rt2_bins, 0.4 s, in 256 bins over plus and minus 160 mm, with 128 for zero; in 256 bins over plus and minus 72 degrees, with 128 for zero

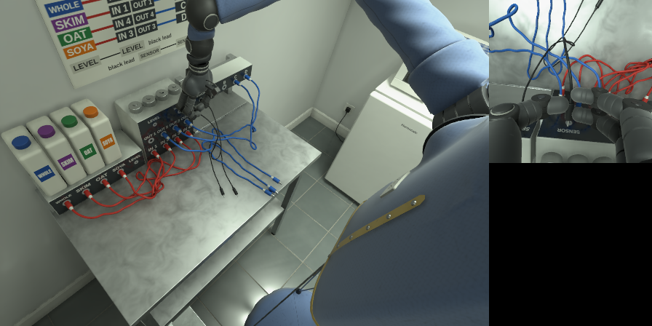R 780 -168 226, 9 0 -100, 7 100 1, 3, tips 0 -14 158, 15 10 160, -15 13 160. Base. Camera 244 391 898, 31 -55 -77, -80 -59 10

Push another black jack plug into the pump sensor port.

0 156 125 105 128 133 125 255 128 128 128 128 128 128 128 128 128 128 128 128
